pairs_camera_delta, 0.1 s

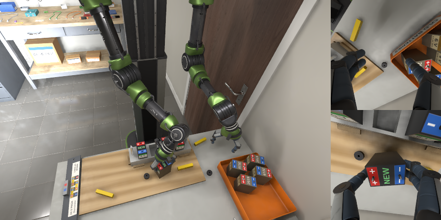R -11 275 848, -5 68 73, 84 -37 40, 68, tips 0 -42 146, 12 43 147, -12 43 147. L 301 182 883, -6 68 74, 84 43 -33, 91, tips 0 55 146, 12 -53 147, -12 -53 147. Base. Camera 901, 4 -68 -73

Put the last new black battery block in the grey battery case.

R: position x=+1 y=-20 z=-20 rotation rx=+0.3 ry=-3.3 rz=-3.9 grip=-34 thumb thumb_x=+0 thumb_y=+27 thumb_z=-7 index index_x=+0 index_y=-19 index_z=-3 middle middle_x=+0 middle_y=-19 middle_z=-3 | L: position x=-47 y=-33 z=+53 rotation rx=+0.3 ry=+8.7 rz=+10.8 grip=+1 thumb thumb_x=+0 thumb_y=+1 thumb_z=+0 index index_x=+0 index_y=-1 index_z=+0 middle middle_x=+0 middle_y=-1 middle_z=+0 | base forward=+0 left=+0 turn_left=+0.0
